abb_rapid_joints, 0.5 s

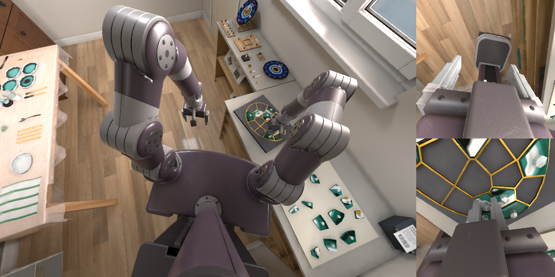R joints 19 43 36 86 0 16 -31, 414 -312 799, -1 1 -100, 19 -98 -1, 21. L joints -13 9 26 124 0 20 13, 327 126 964, 0 0 -100, 0 -100 0, 94. Torso joints 741. Base. Camera -3 9 1590, 36 6 -93, 17 -99 0
T_ROB_R: MoveAbsJ [19.3,43.1,36.2,85.5,0.4,15.7,-30.6], vmax, fine, tool0;
T_ROB_R: g_MoveTo 21.4;
T_ROB_L: MoveAbsJ [-13.2,9.2,26.2,124.2,0.0,20.4,13.2], vmax, fine, tool0;
T_ROB_L: g_MoveTo 94.0;
Set_torso [740.6];
Set_base [0.0,0.0,0.0];

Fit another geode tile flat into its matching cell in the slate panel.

T_ROB_R: MoveAbsJ [19.5,39.5,35.7,87.9,0.3,17.3,-30.5], vmax, fine, tool0;
T_ROB_R: g_MoveTo 20.9;
T_ROB_L: MoveAbsJ [-13.2,9.2,26.2,124.3,0.0,20.4,13.2], vmax, fine, tool0;
